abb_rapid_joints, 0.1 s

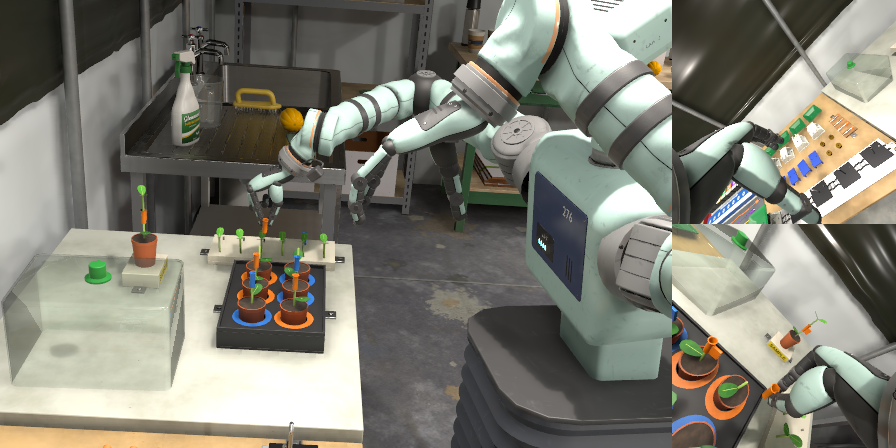R joints 63 88 -58 115 81 -73 82, 515 -350 139, 0 0 -100, 99 -17 0, 0, tips 12 30 104, 14 42 105, 5 37 55. L joints 112 97 -56 113 139 -116 84, 410 303 434, 0 0 -100, -100 0 0, 81, tips 13 10 103, 18 -89 104, 3 -90 105. Torso joints 241. Base. Camera 584 955 704, -14 -91 -40, -99 13 7
T_ROB_R: MoveAbsJ [63.4,88.5,-58.1,115.0,81.0,-73.1,82.5], vmax, fine, tool0;
T_ROB_R: g_MoveTo 0.0;
T_ROB_R: Set_thumb [12.4,29.8,104.4];
T_ROB_R: Set_index [14.2,41.6,105.0];
T_ROB_R: Set_middle [5.1,37.0,54.6];
T_ROB_L: MoveAbsJ [111.5,97.0,-55.9,112.9,139.4,-116.0,84.1], vmax, fine, tool0;
T_ROB_L: g_MoveTo 80.6;
T_ROB_L: Set_thumb [12.7,10.4,103.3];
T_ROB_L: Set_index [17.8,-89.1,104.3];
T_ROB_L: Set_middle [3.5,-89.6,105.2];
Set_torso [240.9];
Set_base [0.0,0.0,0.0];

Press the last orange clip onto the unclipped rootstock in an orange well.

T_ROB_R: MoveAbsJ [64.8,84.4,-58.6,114.7,79.9,-76.7,86.4], vmax, fine, tool0;
T_ROB_R: Set_thumb [13.5,38.3,101.7];
T_ROB_R: Set_index [15.0,36.7,103.3];
T_ROB_R: Set_middle [5.1,37.0,55.4];
T_ROB_L: MoveAbsJ [111.6,97.0,-55.9,112.9,139.4,-116.0,84.2], vmax, fine, tool0;
Set_base [0.0,0.2,0.0];
